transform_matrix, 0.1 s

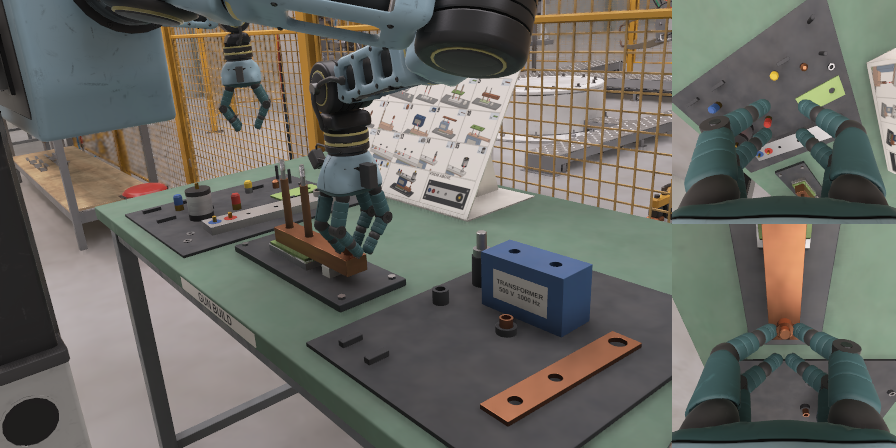R 331 -127 68, -1 0 -100, 100 0 -1, 14, tips 18 -14 131, 19 16 131, -19 9 129, -19 -9 129. L 465 427 165, 0 0 -100, 87 -50 0, 28, tips 19 22 131, 19 -22 131, -19 -22 131, -19 22 131. Base. Camera -129 -778 381, 52 79 -33, 81 -58 -9
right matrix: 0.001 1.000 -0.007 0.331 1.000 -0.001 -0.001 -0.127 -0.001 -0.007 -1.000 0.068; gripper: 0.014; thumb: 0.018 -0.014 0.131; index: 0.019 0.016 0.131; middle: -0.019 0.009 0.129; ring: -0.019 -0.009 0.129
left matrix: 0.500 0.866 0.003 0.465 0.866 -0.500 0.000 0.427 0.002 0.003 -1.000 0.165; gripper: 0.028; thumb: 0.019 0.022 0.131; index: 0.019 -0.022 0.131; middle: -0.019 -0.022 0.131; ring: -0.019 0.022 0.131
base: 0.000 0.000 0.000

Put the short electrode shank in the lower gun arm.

right matrix: 0.001 1.000 -0.005 0.331 1.000 -0.001 -0.001 -0.127 -0.001 -0.005 -1.000 0.063; gripper: 0.000; thumb: 0.018 -0.009 0.129; index: 0.019 0.008 0.129
left middle: -0.019 -0.023 0.131; ring: -0.019 0.022 0.132
